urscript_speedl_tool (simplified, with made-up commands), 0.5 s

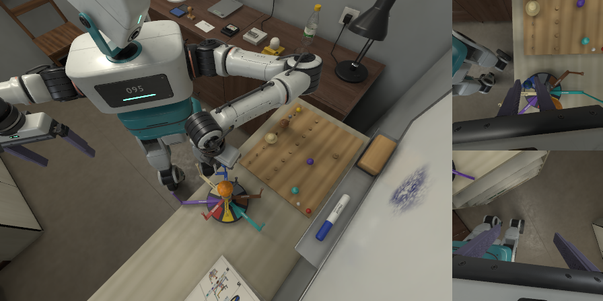R -494 511 262, 0 100 0, -98 0 -19, 128. L -33 600 276, 12 98 17, 81 0 -58, 32. Base. Camera 785, -4 88 47, 100 5 0

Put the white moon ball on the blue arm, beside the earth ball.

right: speedl(in_tool([0.000, 0.000, 0.000, 0.00, 0.00, 0.00]), a=5)
right: rq_move(0)
left: speedl(in_tool([0.049, 0.161, -0.037, -0.24, 0.21, 0.89]), a=5)
left: rq_move(206)
set_base([0.000, 0.000, 0.000])
